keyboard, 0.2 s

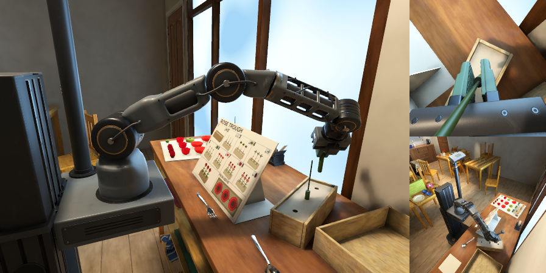R 394 272 749, 9 76 64, 99 1 -14, 13. Base. Camera 500, 0 28 96, 100 0 0

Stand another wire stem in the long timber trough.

> d5 f32 s16 q2 x13
